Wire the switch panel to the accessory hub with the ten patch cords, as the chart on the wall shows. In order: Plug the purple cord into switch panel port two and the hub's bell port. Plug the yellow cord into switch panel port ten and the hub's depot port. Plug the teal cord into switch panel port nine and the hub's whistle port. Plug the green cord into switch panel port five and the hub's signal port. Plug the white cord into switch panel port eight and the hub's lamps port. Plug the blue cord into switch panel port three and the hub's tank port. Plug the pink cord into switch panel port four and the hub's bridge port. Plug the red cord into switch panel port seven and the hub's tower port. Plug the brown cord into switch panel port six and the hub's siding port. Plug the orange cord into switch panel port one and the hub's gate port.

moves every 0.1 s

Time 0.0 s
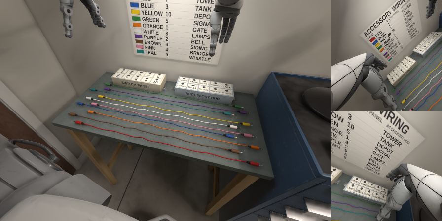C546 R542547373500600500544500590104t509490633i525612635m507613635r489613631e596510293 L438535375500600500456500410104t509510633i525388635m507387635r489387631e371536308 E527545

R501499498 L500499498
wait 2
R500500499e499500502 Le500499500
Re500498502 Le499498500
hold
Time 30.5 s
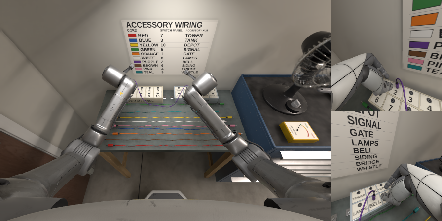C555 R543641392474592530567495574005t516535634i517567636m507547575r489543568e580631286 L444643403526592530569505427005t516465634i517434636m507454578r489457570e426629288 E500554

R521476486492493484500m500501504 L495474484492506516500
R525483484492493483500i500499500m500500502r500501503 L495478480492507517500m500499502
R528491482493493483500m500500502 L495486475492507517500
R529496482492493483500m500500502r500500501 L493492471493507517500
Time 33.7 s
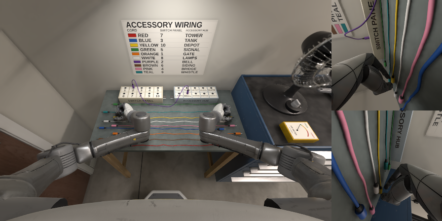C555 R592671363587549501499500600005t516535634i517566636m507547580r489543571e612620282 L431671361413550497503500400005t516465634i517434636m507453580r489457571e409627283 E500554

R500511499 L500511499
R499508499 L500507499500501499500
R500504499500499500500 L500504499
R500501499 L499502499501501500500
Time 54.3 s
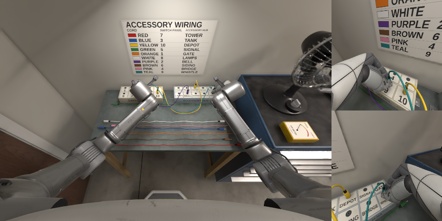C555 R574657399465586536571500571000t517540634i519561636m507549568r489547560e597631278 L474656398535586537573500431000t517459634i518437636m507452568r489454560e430631287 E500554

R499505499t503526489i503474487r499500500 L500505498t504466484i506534483
R499507499t504530487i505471485m500500499 L500508498t504466484
R499509499t504533485i506468483 L500510499t504466484
R499510498t505534484i507467483 L500511498t504466484
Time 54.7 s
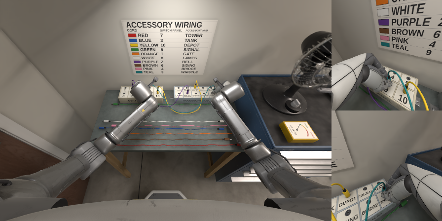C555 R574658399465586537571499571000t517540634i517561636m507549568r488547560e596631278 L474657398535586537573500431000t517458634i517437636m507452568r489454560e430632287 E500554

R499512499t505534484 L500513498t504466484
R499513499t504534484 L500514499t504466484
R498512499t504534484i507466482 L500512500t504467484
R498509499t504534484 Lt504466484
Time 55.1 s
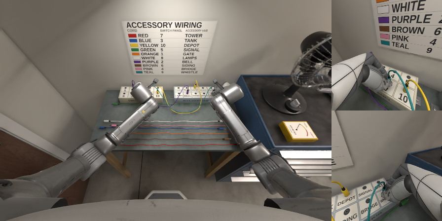C554 R574660400465586537571499571000t517540634i517561636m507549567r488547560e596632278 L474659398535586538573501431000t517458634i517437636m507452568r489454560e431632287 E500554

Rt504533484 Lt504466484
Rt504533484 Lt504467484
R499508499t503526489i505474488 Lt504467484i506533483
R499504499t501509497i502491497 L500505499t503475489i505526488m500500502r500501502
R499499499t500499500i500501500 L500500499t500492496i501510496m500501508r500501506
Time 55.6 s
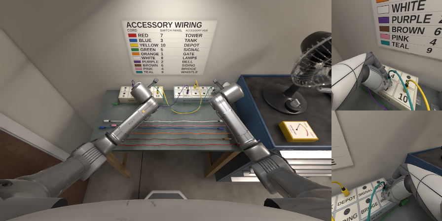C554 R574659399465586537571499571000t517540634i518563636m507549567r488547560e596632278 L474659398535586537573500431000t517459634i517437636m507452569r489454562e431632287 E500554

R499499499 L499499499t499505500i499499500m500501507r500503510
R499498498t500499500 L499499498t499506500i500497500m500501509
R500494497i500500499 L498494496t499505500r500501505
R502489496t500498500i500502500 L497487494i500498500
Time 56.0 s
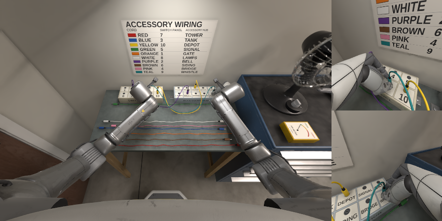C555 R575658398465586536571500570002t516538634i517564636m507549567r488547560e596632276 L474657396535586537573500431005t516465634i517434636m507453579r489457571e430632285 E500554

R504480494t499497500 L493476492t500501500m500499502e491496503
R506473492i499502500 L489467491t500499500e488495504
R508467491499496499500m500499505r500498505 L484459490499498500500m500500501e490494506
R510463491498492497500r501499506 L480458489499496501500i500501500e492494507
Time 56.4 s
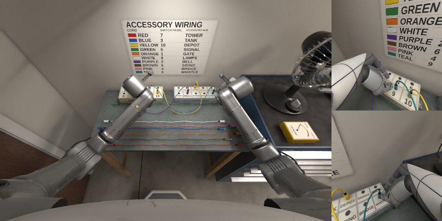C555 R577649395464587535569499572006t516535634i517566636m507548568r488546561e601630276 L470645393534586537574499432006t516465634i517434636m507453580r489456571e426631286 E500554

R514463491498487496500m500499508r501499506 L469467490498493501500e488495504
R518469491498484495500i500499500r501499505 L458482490498491501500e484497498
R525485490497482494500m500500503r500498504 L451495490498490502500e481500492
R529503489497482494500m500500502r500499503 L449505490497490502500e481501489
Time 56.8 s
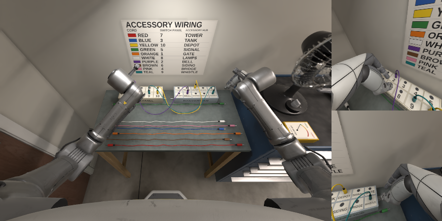C555 R585637391465590524552497585005t516535634i517566636m507547576r489544569e616621276 L453636389528588539581500442005t516464634i517435636m507453581r489456571e419630285 E500554

R526519490497482495500m500500502r500499502 L451514490497490501500e483503486
R519530493497483495500m500500502 L457521490498490502500e486504484
R510536497498483494500m499500502r500500501 L469532493498490502500e495506486
R504536499498482494500m499500502 L482540496498490502500e505507490
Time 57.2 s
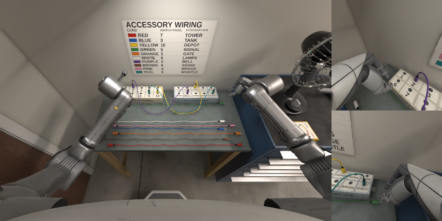C555 R594649389468594512528497596005t516535634i517566636m507547578r489543571e625615273 L435645385521590539589499454005t516464634i517435636m507453581r489456571e414632278 E500554

R501531500498482495500m500500502 L493539498498490502500e512506495
R500525500498484495500 L499533498498490502500e515504499
R500517500498487495500m500500501 L501522498499492501500
R500509500499490497500 L500513498499494501500
